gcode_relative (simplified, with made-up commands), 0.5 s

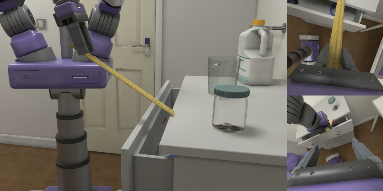R 456 -17 292, 4 77 -63, 92 -28 -28, 94. L 426 171 177, 5 33 -94, 99 -16 -1, 36. Camera 1184 319 246, -97 2 -26, 2 100 0

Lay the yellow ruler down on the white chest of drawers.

T2 G91 G1 X-1.7 Y-10.1 Z11.0 A0.0 B-0.2 C0.0 S0.3
